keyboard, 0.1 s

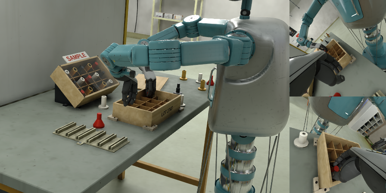R 64 566 1840, -1 100 6, 30 6 -95, 17, tips 15 31 125, 24 64 126, 6 63 125. L -26 495 1477, 0 100 0, -47 0 -88, 15, tips 15 -31 125, 23 -62 125, 7 -62 125. Base. Camera 628, 2 30 95, 100 -8 0

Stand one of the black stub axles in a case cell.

R> r8
